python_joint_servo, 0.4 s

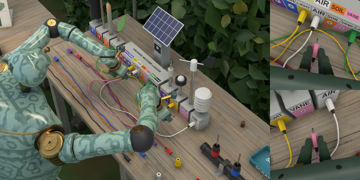R joints 125 44 -118 103 -126 75 -127, 620 -248 912, 45 -8 -89, -17 -98 0, 15. L joints 119 21 -111 94 -129 84 -118, 622 92 910, 46 8 -88, 16 -99 -1, 15. Torso joints 218. Base. Camera -157 -1157 2279, 39 59 -71, 81 -58 -3
right.servo_j([2.177, 0.760, -2.065, 1.791, -2.201, 1.312, -2.225])
right.gripper.move(0.015)
left.servo_j([2.075, 0.358, -1.929, 1.635, -2.260, 1.470, -2.053])
left.gripper.move(0.015)
torso.move(0.218)
base.move(0.000, 0.000, 0.000)

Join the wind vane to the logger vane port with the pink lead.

right.servo_j([2.077, 0.716, -2.032, 1.599, -2.103, 1.150, -2.456])
right.gripper.move(0.000)
left.servo_j([1.975, 0.213, -1.898, 1.362, -2.198, 1.334, -2.250])
left.gripper.move(0.000)
